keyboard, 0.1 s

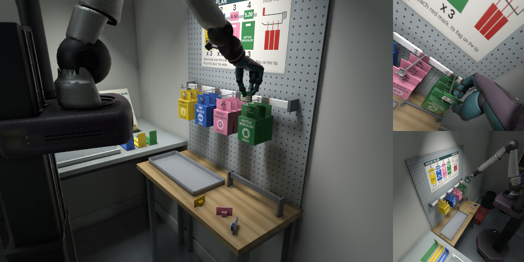R 180 151 895, 11 99 6, 84 -12 53, 16, tips 15 31 124, 24 62 125, 7 62 125, -10 42 60, -22 41 54. Base. Camera 606, 0 31 95, 100 0 0

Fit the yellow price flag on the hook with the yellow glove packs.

> r9 ring 0 0 2 little 1 -1 2
